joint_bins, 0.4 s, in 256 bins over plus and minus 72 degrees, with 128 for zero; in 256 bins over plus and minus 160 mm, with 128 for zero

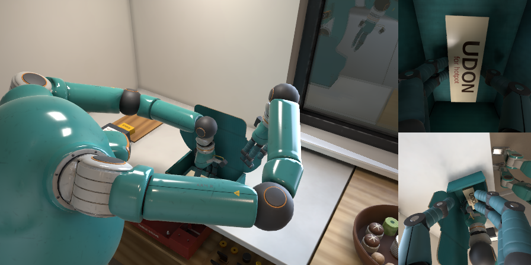R joints 71 60 -39 92 94 -100 -134, 496 -226 230, -3 26 -97, -100 1 3, 32, tips 0 -25 146, 12 24 147, -12 24 147. L joints 77 17 -67 75 66 -90 87, 457 -41 28, 0 1 -100, -96 -28 0, 47, tips 0 33 145, 12 -32 146, -12 -31 147. Torso joints 475. Base. Camera -120 -719 847, 52 64 -56, 78 -63 1

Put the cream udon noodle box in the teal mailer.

128 128 128 128 128 128 128 66 128 128 128 128 128 128 128 128 128 128 128 128 128 128 128 128 109 128 138 129 128 119 129 128 119 129 128 128 128 128
